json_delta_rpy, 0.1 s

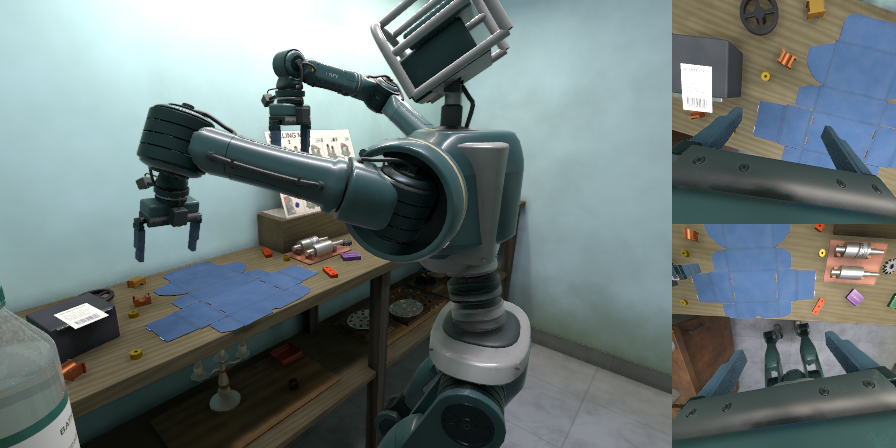R 414 -43 361, 0 0 -100, 0 -100 0, 110. L 590 204 164, 23 3 -97, -20 -98 -7, 110. Base. Camera -116 735 449, 45 -85 -27, -89 -46 0

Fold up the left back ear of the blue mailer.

{"right": {"position": {"x": 6.2, "y": 0.5, "z": -15.1}, "rotation": {"roll": -0.1, "pitch": -1.1, "yaw": -0.5}, "grip": 0.64}, "left": {"position": {"x": -0.2, "y": 0.1, "z": -8.0}, "grip": 0.64}}
